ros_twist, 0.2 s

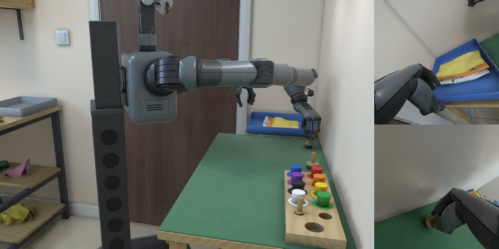R 666 -157 814, 0 0 -100, 7 -100 0, 5, tips 16 35 124, 24 57 125, 6 55 124, -13 40 62. L 571 244 876, 17 -1 -99, -99 4 -17, 37, tips 17 -20 124, 26 -73 125, 6 -73 125, -15 -73 121. Base. Camera -157 -1297 1220, 26 93 -26, 96 -27 -1

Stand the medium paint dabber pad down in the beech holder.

right_twist: {linear: {x: 0.000, y: 0.000, z: 0.000}, angular: {x: 0.00, y: 0.00, z: 0.00}}
right_gripper: {position: 0.000}
right_thumb: {thumb_x: 0.000, thumb_y: 0.000, thumb_z: 0.000}
right_index: {index_x: 0.000, index_y: 0.000, index_z: 0.000}
right_middle: {middle_x: 0.000, middle_y: 0.000, middle_z: 0.000}
right_ring: {ring_x: 0.000, ring_y: 0.003, ring_z: -0.008}
left_twist: {linear: {x: 0.000, y: 0.000, z: 0.000}, angular: {x: 0.00, y: 0.00, z: 0.00}}
left_gripper: {position: 0.037}
left_thumb: {thumb_x: 0.000, thumb_y: 0.000, thumb_z: 0.000}
left_index: {index_x: 0.000, index_y: 0.000, index_z: 0.000}
left_middle: {middle_x: 0.000, middle_y: 0.000, middle_z: 0.000}
left_ring: {ring_x: 0.000, ring_y: 0.000, ring_z: 0.000}
cmd_vel: {linear: {x: 0.000, y: 0.000}, angular: {z: 0.00}}
